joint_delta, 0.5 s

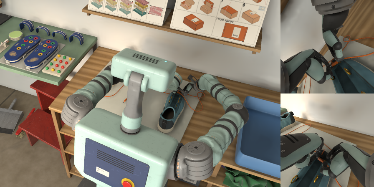R joints 93 40 -85 62 125 -47 51, 655 -32 80, -34 55 -76, 94 16 -31, 6, tips 14 26 91, 15 52 91, 6 37 62. L joints 91 27 -75 76 64 -89 101, 653 3 82, 11 8 -99, -99 -1 -11, 0, tips 15 -32 90, 16 -43 92, 5 -38 53. Torso joints 166. Base. Camera -447 -247 1123, 66 28 -70, 43 -90 5

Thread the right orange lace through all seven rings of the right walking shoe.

R501489484514466535525501t500500500i500500500m500500500 Lt501494497i501506496m500500500 B500500500
